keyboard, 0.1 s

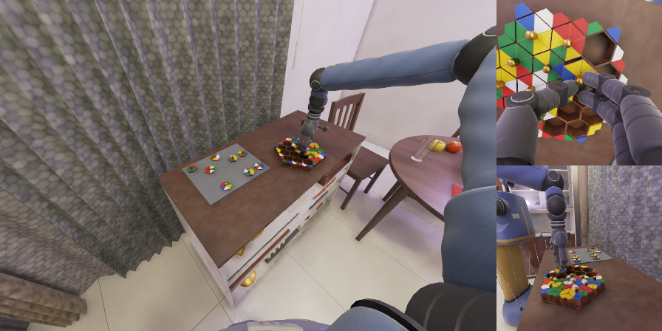R 308 571 769, -3 100 -3, -65 -4 -76, 2, tips 0 -13 175, 15 13 178, -15 9 176. Base. Head -10 42. Camera 662, 0 67 74, 100 0 0

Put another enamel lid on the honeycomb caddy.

> f9 e1 x2 thumb 0 -1 1 index 0 -1 -1
